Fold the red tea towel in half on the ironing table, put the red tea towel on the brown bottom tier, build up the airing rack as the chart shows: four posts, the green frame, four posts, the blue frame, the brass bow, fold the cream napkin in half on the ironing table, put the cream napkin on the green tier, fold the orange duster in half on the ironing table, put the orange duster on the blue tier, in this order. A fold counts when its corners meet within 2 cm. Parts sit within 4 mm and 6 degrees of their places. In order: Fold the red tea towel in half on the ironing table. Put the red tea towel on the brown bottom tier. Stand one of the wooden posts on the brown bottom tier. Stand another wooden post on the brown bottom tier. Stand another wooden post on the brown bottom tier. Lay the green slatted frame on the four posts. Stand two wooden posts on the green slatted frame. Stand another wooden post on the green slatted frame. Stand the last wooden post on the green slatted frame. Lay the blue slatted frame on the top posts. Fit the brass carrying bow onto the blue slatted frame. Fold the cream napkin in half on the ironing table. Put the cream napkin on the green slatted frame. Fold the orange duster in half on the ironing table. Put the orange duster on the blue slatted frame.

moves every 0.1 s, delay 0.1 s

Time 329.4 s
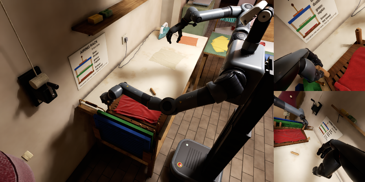C543 R571655551500600500401500490040t517519624i526575625m506575625r485575621e684604554 L448732464499600504577503436010t517465623i525438625m506439624r486458556e543672402

L500501500
Lt502474489i499515494m500513495
L500502500
L500502500
L501502500
hold
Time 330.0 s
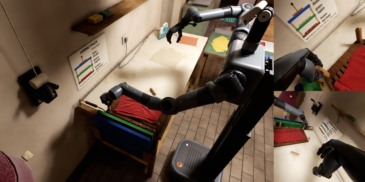C543 R571655551500600500401500490040t517519624i526575625m506575625r485575621e684604554 L448733464499600504577503436010t515465623i525439624m506438625r486458556e543672402

L500502500
L500502500
L500502500t505474489m500514493
L500503500
L500504500
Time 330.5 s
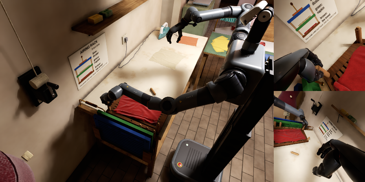C543 R571655551500600500401500490040t517519624i526575625m506575625r485575621e684604554 L448733464499600504577504436010t515465623i525439624m506438625r486458556e543672402

L500500500
hold
hold
hold
hold
